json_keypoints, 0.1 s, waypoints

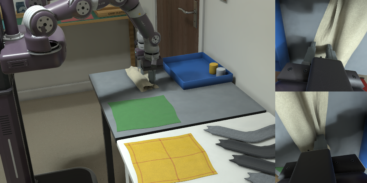R 524 -51 14, -2 3 -100, 100 0 -2, 0. L 537 87 14, 1 -4 -100, -100 0 -1, 32. Base. Camera 69 -1647 766, 21 88 -43, 97 -26 -5
{"right": {"points": [526.4, -55.6, 133.8, 513.7, -51.5, 14.1, 533.7, -51.5, 13.7]}, "left": {"points": [536.0, 91.2, 133.6, 511.0, 86.9, 13.4, 563.0, 87.0, 13.9]}, "base": [0.0, 0.0, 0.000]}

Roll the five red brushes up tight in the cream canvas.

{"right": {"points": [526.2, -56.9, 131.8, 513.6, -51.9, 12.2, 533.6, -52.0, 11.7]}, "left": {"points": [535.8, 91.2, 130.2, 510.8, 86.7, 10.1, 562.8, 86.9, 10.5]}, "base": [-0.3, 0.0, 0.000]}
